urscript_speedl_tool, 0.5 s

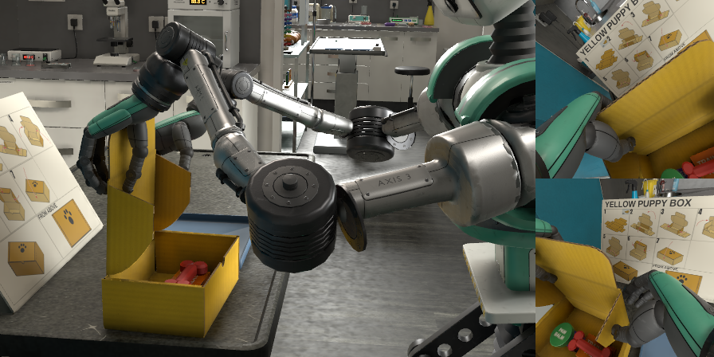R -169 321 1242, -2 76 -65, -100 3 7, 42, tips 13 18 125, 21 75 126, 4 76 126, -13 76 122, -28 77 109. L -210 288 1095, -1 100 -1, 99 1 -16, 14, tips 15 -32 124, 21 -61 125, 4 -61 125, -12 -61 122, -28 -64 109. Base. Camera 484, 0 25 97, 100 -2 0

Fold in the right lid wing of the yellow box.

speedl(in_tool([0.036, 0.070, 0.024, -0.15, 0.03, 0.10]), a=5) # right
rq_move(138) # right
set_thumb([0.006, -0.001, 0.000]) # right
set_index([0.000, 0.000, 0.000]) # right
set_middle([0.000, 0.000, 0.000]) # right
set_ring([0.000, 0.000, 0.000]) # right
set_little([0.000, 0.000, 0.000]) # right
speedl(in_tool([0.000, 0.000, 0.000, 0.00, 0.00, 0.00]), a=5) # left
rq_move(223) # left
set_thumb([0.000, 0.000, -0.002]) # left
set_index([0.000, 0.000, 0.000]) # left
set_middle([0.000, 0.000, 0.000]) # left
set_ring([0.000, 0.000, 0.000]) # left
set_little([0.000, 0.000, 0.000]) # left
set_base([0.000, 0.000, 0.000])
